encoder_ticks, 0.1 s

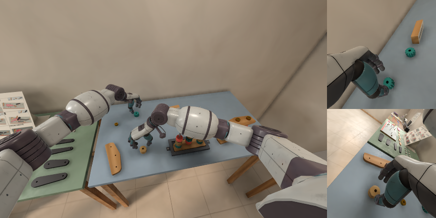R joints 53 39 -63 107 68 -59 -25, 551 -9 858, 0 0 -100, 18 98 0, 50, tips 21 23 153, 34 93 154, 9 94 155. L joints 75 21 -76 63 65 -45 2, 861 -7 860, 0 0 -100, -77 64 0, 50, tips 21 -23 153, 34 -93 155, 9 -94 155. Torso joints 546. Camera 137 -22 1528, 69 -19 -70, -27 -96 0
2657,2492,1330,3271,2825,1374,1764,50,21,23,153,34,93,154,9,94,155,2902,2283,1182,2770,2782,1537,2074,50,21,-23,153,34,-93,155,9,-94,155,546

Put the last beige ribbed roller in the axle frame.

2635,2483,1321,3240,2815,1400,1738,51,21,23,153,34,94,154,9,94,155,2903,2283,1182,2769,2782,1537,2074,50,21,-22,153,34,-93,155,9,-94,155,546
